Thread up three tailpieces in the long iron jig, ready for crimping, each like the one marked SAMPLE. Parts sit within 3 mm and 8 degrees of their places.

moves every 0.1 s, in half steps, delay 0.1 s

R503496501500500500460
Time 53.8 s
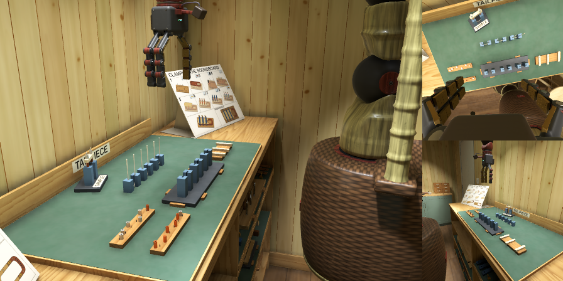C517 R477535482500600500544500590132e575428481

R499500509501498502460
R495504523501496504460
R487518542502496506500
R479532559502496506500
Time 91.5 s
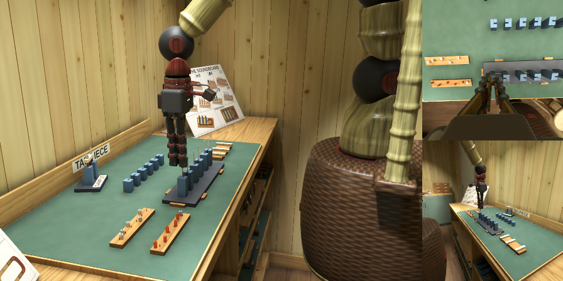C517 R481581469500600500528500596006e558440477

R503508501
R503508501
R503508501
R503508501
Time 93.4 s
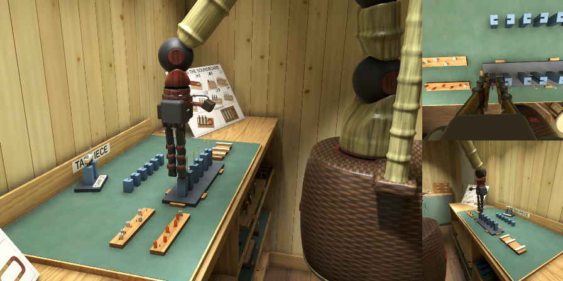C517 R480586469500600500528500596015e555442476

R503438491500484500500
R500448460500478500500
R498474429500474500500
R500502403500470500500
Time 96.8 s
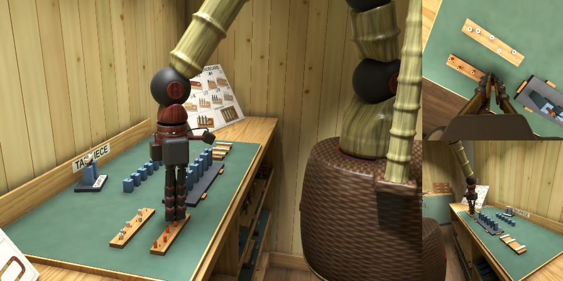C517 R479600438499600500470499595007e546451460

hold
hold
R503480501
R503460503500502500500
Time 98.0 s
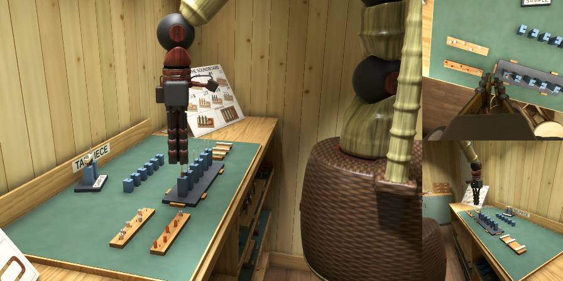C517 R481573460500600499499501600006e562438473

R510480596502528499500
R507502580502528499500
R505522549502528499500
R503526522502526499500
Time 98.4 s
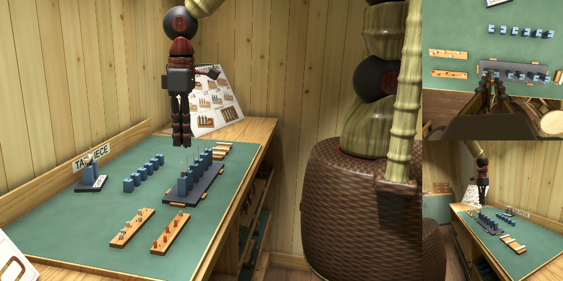C517 R483570477500600499518501598006e566435480

R504516505502518499500
R504504501
hold
hold
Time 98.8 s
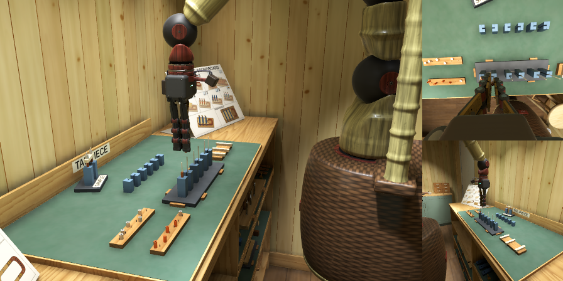C517 R483573479500600500529500596006e564436480

hold
hold
hold
hold
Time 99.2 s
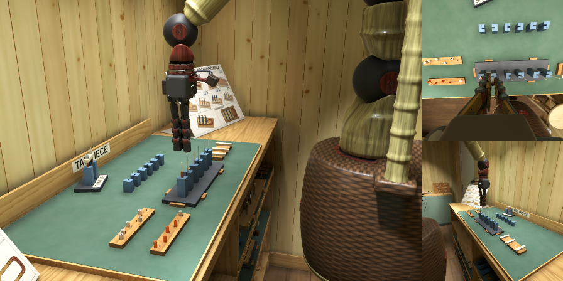C517 R483574479500600500529500596006e564436480

hold
R504500501
R506506500
R506508500
R504508501
R503508501
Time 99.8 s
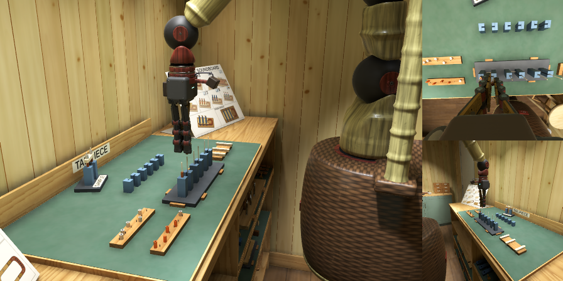C517 R483575479500600500529500596006e563437480

R503510501
R503510501
R503508501
R503508501
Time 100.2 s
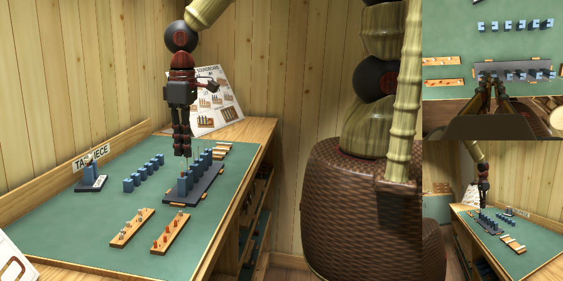C517 R483577479500600500529500596006e562438480

R503508501
R503510501
R503510501
R504510501
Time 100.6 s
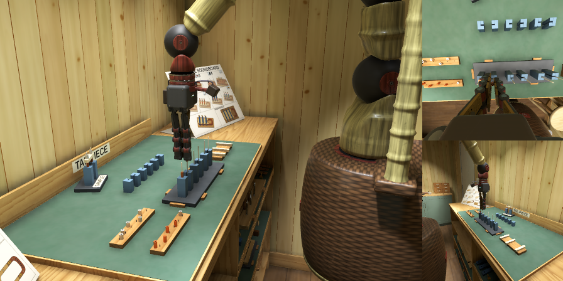C517 R483580479500600500529500596006e560439480

R504508501
R504508501
R503508501
R503508501
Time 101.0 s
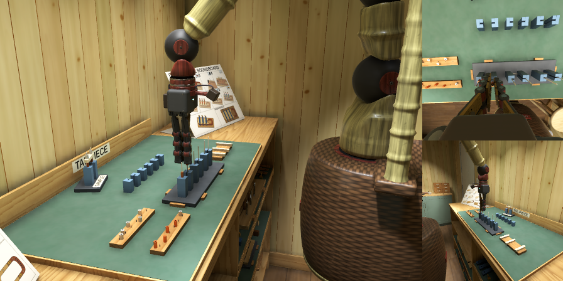C517 R483582479500600500529500596006e559440480

R503508501
R503510501
R503510501
R503510501
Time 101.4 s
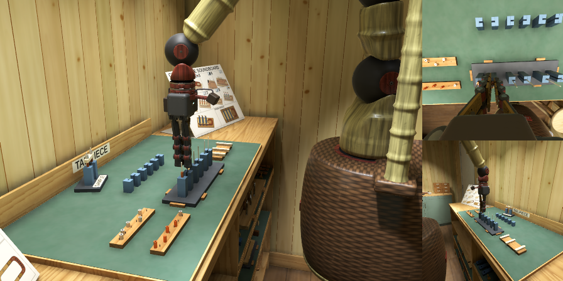C517 R483585479500600500529500596006e557441480

R503506501
R503502501
R503498501501500502510
R503498501501500502509
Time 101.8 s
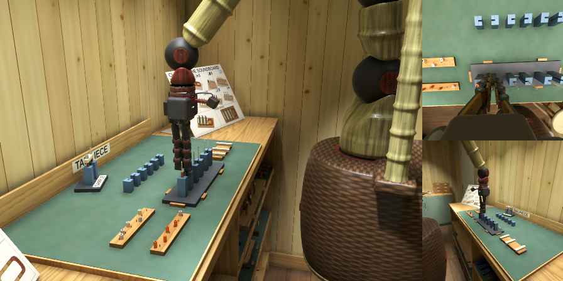C517 R483587479500600500529500596006e556441480

hold
hold
hold
hold
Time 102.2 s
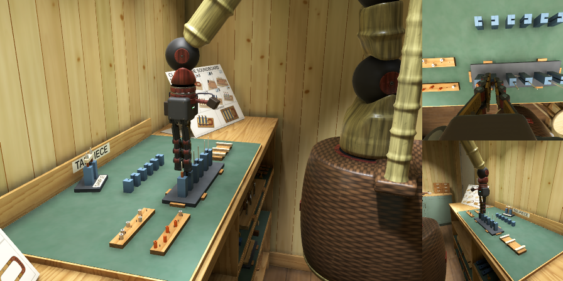C517 R483587479499600500529500596011e556441480

R504496501
hold
hold
hold
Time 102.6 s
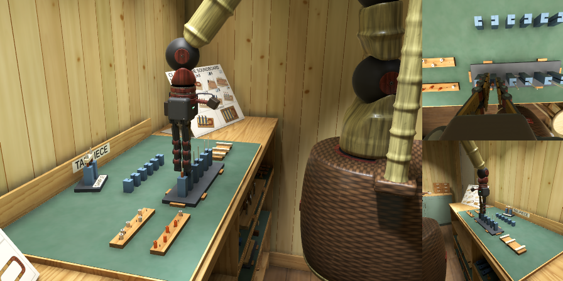C517 R483587479499600500529500596015e556441480

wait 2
R503478501
R504460501
R504440499
R503438489
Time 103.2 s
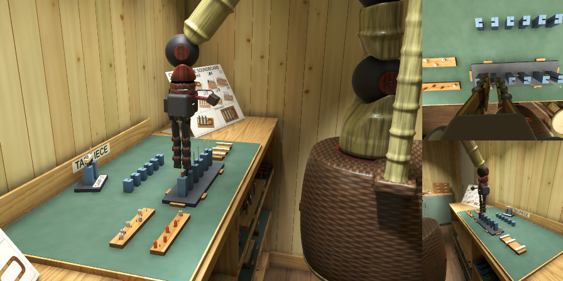C517 R483584479499600500529500596015e559440480

R497450459
R495470426
R492490398
R492504385
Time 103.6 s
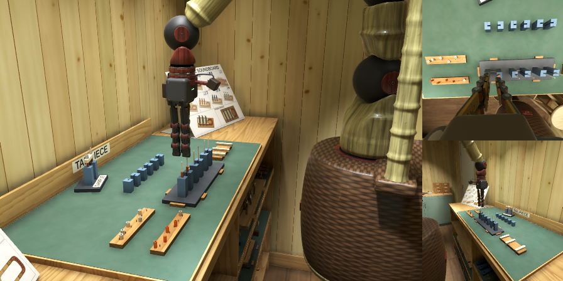C517 R482574471499600500529500596015e563437477

R493516382
R494524384
R494540392
R493556403
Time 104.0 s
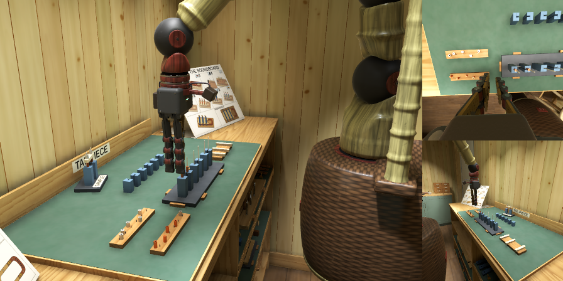C517 R480577448500600501529499596015e559440468

R496570430
R498572456
R501560483
R501540497
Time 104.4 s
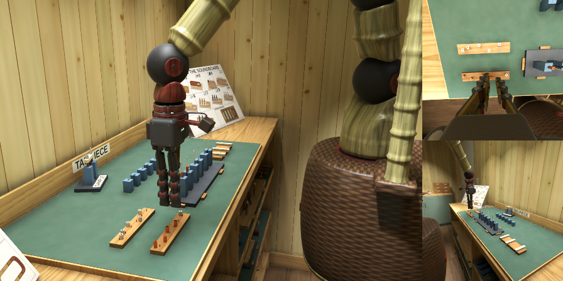C517 R479590432500600501528499596015e550448459

R503518503
hold
hold
hold
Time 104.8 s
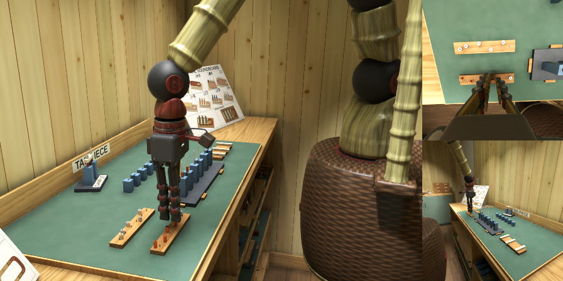C517 R479596431499600500529500596015e547450458

hold
hold
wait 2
R503504501
R501512502
